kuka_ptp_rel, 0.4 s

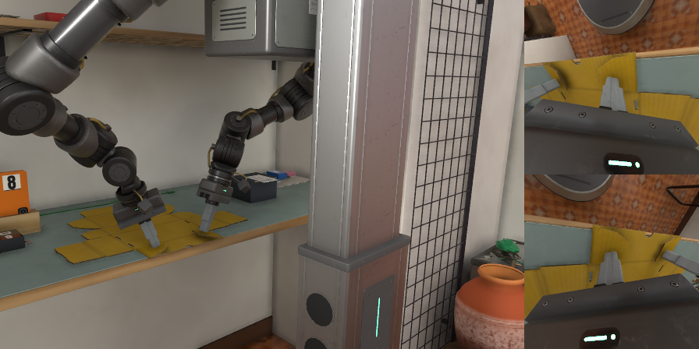R joints 42 13 -96 88 -42 -34 118, 333 27 24, 1 38 -93, -40 85 34, 0. L joints 33 40 -80 97 -44 -26 96, 333 177 21, -1 -37 -93, 43 83 -34, 0. Torso joints 945. Base. Camera -597 725 415, 70 -68 -21, -69 -72 2

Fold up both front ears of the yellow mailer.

R: PTP_REL {A1 -0.12, A2 -0.09, A3 0.12, A4 -0.28, A5 0.01, A6 0.06, A7 -0.21}
L: PTP_REL {A1 0.33, A2 0.55, A3 0.14, A4 0.46, A5 -0.45, A6 0.29, A7 0.05}
